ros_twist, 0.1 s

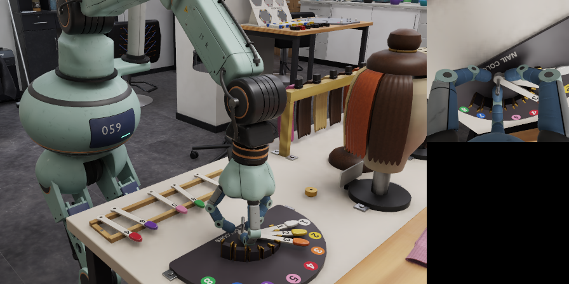R 601 -124 17, -5 -2 -100, 90 42 -6, 25, tips 0 -20 132, 19 10 132, -18 10 132. Base. Camera 995 -644 448, -62 70 -36, 75 67 1

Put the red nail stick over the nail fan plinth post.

twist: {linear: {x: 0.000, y: 0.000, z: 0.000}, angular: {x: 0.00, y: 0.00, z: 0.00}}
gripper: {position: 0.028}
thumb: {thumb_x: 0.000, thumb_y: 0.000, thumb_z: 0.000}
index: {index_x: 0.000, index_y: 0.000, index_z: 0.000}
middle: {middle_x: 0.012, middle_y: -0.005, middle_z: -0.001}
cmd_vel: {linear: {x: 0.000, y: 0.000}, angular: {z: 0.00}}
